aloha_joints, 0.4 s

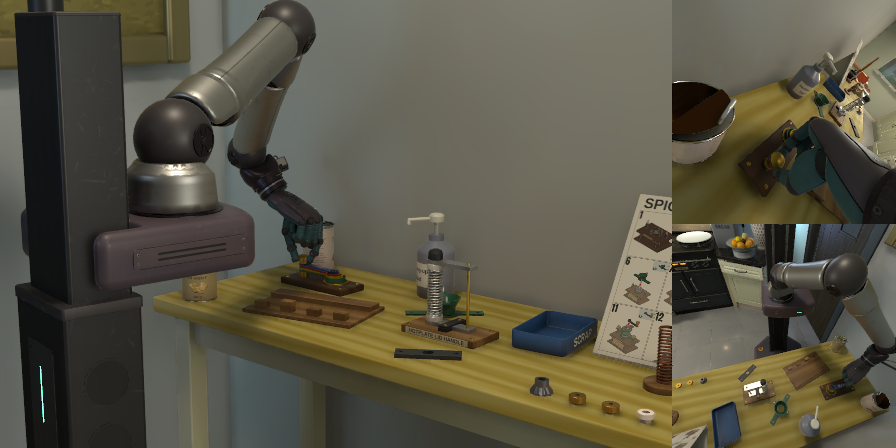R joints -23 64 35 83 109 -76 -33, 497 278 828, 0 0 -100, 49 -87 0, 7, tips 13 30 124, 16 59 125, 7 45 63, -10 42 56, -22 41 51. Torso joints 702. Base. Camera -664 -1308 1281, 60 77 -19, 79 -62 0
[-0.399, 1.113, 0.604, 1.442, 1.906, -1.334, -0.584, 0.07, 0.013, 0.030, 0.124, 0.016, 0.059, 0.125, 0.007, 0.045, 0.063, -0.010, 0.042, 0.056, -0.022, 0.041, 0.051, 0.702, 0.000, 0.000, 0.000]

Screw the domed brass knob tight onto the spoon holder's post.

[-0.415, 1.179, 0.610, 1.275, 2.069, -1.479, -0.446, 0.00, 0.023, 0.066, 0.107, 0.023, 0.025, 0.106, 0.007, 0.045, 0.063, -0.010, 0.043, 0.055, -0.022, 0.042, 0.051, 0.702, 0.000, 0.000, 0.000]
